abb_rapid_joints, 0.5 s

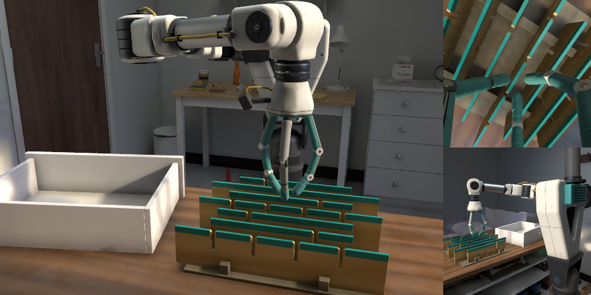R joints 98 15 -87 78 -89 95 65, 561 57 108, 0 0 -100, -100 3 0, 22, tips 0 -17 200, 15 9 200, -15 9 200. Torso joints 284. Camera 1285 118 409, -93 -24 -29, -25 97 0
MoveAbsJ [98.1,15.2,-86.7,78.2,-88.5,94.6,65.0], vmax, fine, tool0;
g_MoveTo 22.0;
Set_thumb [0.0,-16.9,199.8];
Set_index [15.2,9.0,199.8];
Set_middle [-15.2,9.0,199.8];
Set_torso [283.9];

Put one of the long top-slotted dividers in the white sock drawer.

MoveAbsJ [97.0,15.4,-87.3,78.7,-89.4,93.5,65.2], vmax, fine, tool0;
g_MoveTo 19.0;
Set_thumb [0.0,-14.9,199.4];
Set_index [13.7,8.1,199.4];
Set_middle [-13.7,8.1,199.4];
